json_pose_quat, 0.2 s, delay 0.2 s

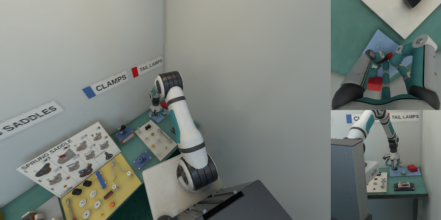R 645 -20 905, 1 0 -100, 100 9 1, 16, tips 0 -13 147, 26 -9 108, 10 14 147, -10 14 148, -26 -9 109. Base. Camera 15 157 1737, 60 -25 -76, -39 -92 0
{"arm": {"position": [0.645, -0.020, 0.905], "rotation": [0.003, 0.674, 0.739, 0.002], "gripper": 0.016, "thumb": [0.000, -0.013, 0.147], "index": [0.026, -0.009, 0.108], "middle": [0.010, 0.014, 0.147], "ring": [-0.010, 0.014, 0.148], "little": [-0.026, -0.009, 0.109]}, "base": [0.000, 0.000, 0.000]}

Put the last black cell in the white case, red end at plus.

{"arm": {"position": [0.645, -0.020, 0.911], "rotation": [0.002, 0.680, 0.733, 0.001], "gripper": 0.012, "thumb": [0.000, -0.010, 0.146], "middle": [0.010, 0.013, 0.147], "ring": [-0.009, 0.012, 0.147], "little": [-0.026, -0.008, 0.109]}}
